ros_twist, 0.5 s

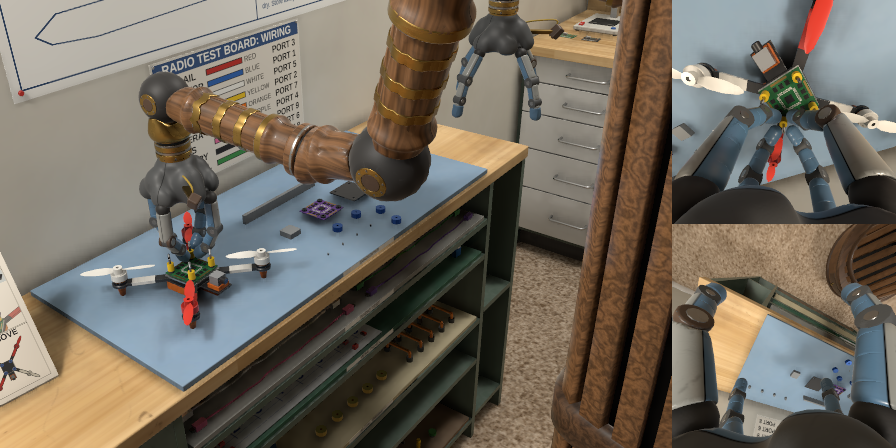R 602 -354 1061, 0 0 -100, 0 100 0, 195, tips 0 -110 179, 109 0 179, 0 109 179, -109 0 179. L 637 357 931, 0 0 -100, -59 81 0, 17, tips 0 19 178, 19 0 178, 0 -18 178, -18 0 178. Base. Camera -449 736 1598, 73 -47 -49, -55 -83 -3

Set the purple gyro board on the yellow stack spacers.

right_twist: {linear: {x: 0.000, y: 0.000, z: 0.000}, angular: {x: 0.00, y: 0.00, z: 0.00}}
right_gripper: {position: 0.195}
right_thumb: {thumb_x: 0.000, thumb_y: 0.000, thumb_z: 0.000}
right_index: {index_x: 0.000, index_y: 0.000, index_z: 0.000}
right_middle: {middle_x: 0.000, middle_y: 0.000, middle_z: 0.000}
right_ring: {ring_x: 0.000, ring_y: 0.000, ring_z: 0.000}
left_twist: {linear: {x: 0.003, y: -0.014, z: 0.075}, angular: {x: 0.00, y: 0.00, z: 0.00}}
left_gripper: {position: 0.048}
left_thumb: {thumb_x: 0.000, thumb_y: 0.035, thumb_z: 0.001}
left_index: {index_x: 0.036, index_y: 0.000, index_z: 0.001}
left_middle: {middle_x: 0.000, middle_y: -0.034, middle_z: 0.001}
left_ring: {ring_x: -0.035, ring_y: 0.000, ring_z: 0.001}
cmd_vel: {linear: {x: 0.000, y: 0.000}, angular: {z: 0.000}}
